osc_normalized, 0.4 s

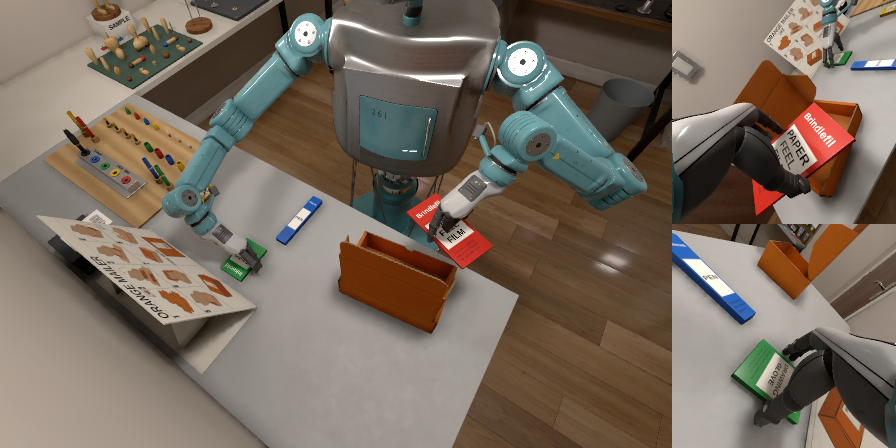R 549 -301 18, 0 0 -100, 22 98 0, 93, tips 15 -7 124, 21 101 126, 4 101 126. L 429 186 232, 0 0 -100, -82 58 0, 54, tips 15 -2 124, 15 -97 125, 6 -45 63. Base. Camera 873 131 853, -50 -23 -83, -34 94 -5

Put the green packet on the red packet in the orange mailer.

[0.000, -0.001, -0.018, 0.000, 0.000, 0.000, -0.81, 0.000, 0.036, -0.005, 0.000, -0.014, -0.006, 0.001, -0.032, -0.001, 0.000, 0.000, 0.000, 0.000, 0.000, 0.000, 0.19, 0.000, 0.000, 0.000, 0.000, 0.000, 0.000, 0.000, 0.000, 0.000, 0.000, 0.000, 0.000]
